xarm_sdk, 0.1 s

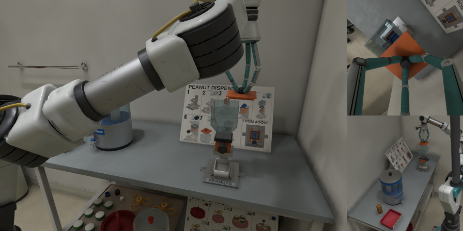R 605 -481 324, 0 -1 -100, 49 -87 1, 16, tips 0 -13 198, 12 8 198, -13 8 199. Base. Camera -64 -648 480, 79 51 -35, 54 -84 -3
arm.set_servo_cartesian([605.4, -481.2, 323.5, 179.4, 0.5, 29.5])
arm.set_gripper_position(77)
arm.move_thumb(0.0, -13.4, 197.9)
arm.move_index(12.0, 8.1, 198.4)
arm.move_middle(-13.0, 7.6, 198.6)
base.move(0.0, 0.0, 0.0)

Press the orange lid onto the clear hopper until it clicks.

arm.set_servo_cartesian([600.1, -473.0, 321.0, 180.0, 0.3, 29.2])
arm.set_gripper_position(6)
arm.move_thumb(0.0, 3.7, 191.4)
arm.move_index(-11.5, -5.6, 187.5)
arm.move_middle(11.8, -7.1, 187.6)
base.move(0.0, -0.1, 0.0)
